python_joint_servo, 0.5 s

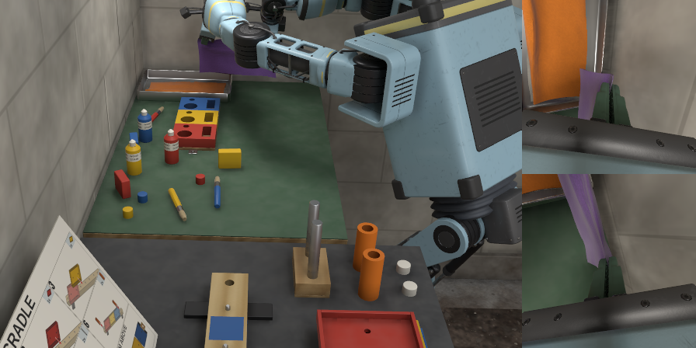R joints 125 -14 -98 44 -110 93 -169, 653 31 174, 42 -34 -84, 59 -60 54, 2. L joints 116 19 -81 46 -102 59 -106, 793 177 173, 58 -21 -79, 53 -63 56, 3. Torso joints 409. Base. Camera -867 1430 898, 64 -58 -50, -66 -75 3
right.servo_j([2.185, -0.249, -1.707, 0.763, -1.913, 1.618, -2.951])
right.gripper.move(0.002)
left.servo_j([2.029, 0.331, -1.408, 0.808, -1.772, 1.029, -1.857])
left.gripper.move(0.003)
torso.move(0.409)
base.move(0.000, 0.000, 0.000)

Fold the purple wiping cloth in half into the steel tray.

right.servo_j([2.175, -0.279, -1.712, 0.698, -1.914, 1.606, -2.984])
right.gripper.move(0.000)
left.servo_j([2.024, 0.310, -1.401, 0.754, -1.759, 1.024, -1.894])
left.gripper.move(0.005)
base.move(0.022, 0.010, 0.009)
